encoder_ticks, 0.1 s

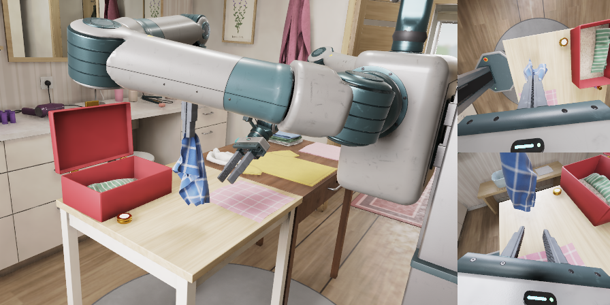R joints 100 38 -133 120 -112 2 28, 504 -17 114, 9 78 -62, 91 -32 -26, 47. L joints 99 39 -83 118 102 -98 -11, 507 169 297, 0 0 -100, 100 -1 0, 2. Torso joints 721. Base. Camera -111 859 534, 55 -78 -30, -80 -59 7
3181,2483,531,3418,777,2076,2366,47,3179,2492,1102,3385,3213,931,1926,2,721,0,0,2048

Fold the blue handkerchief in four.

3193,2457,446,3375,708,1917,2303,47,3185,2482,1106,3379,3221,927,1931,4,721,0,0,2048
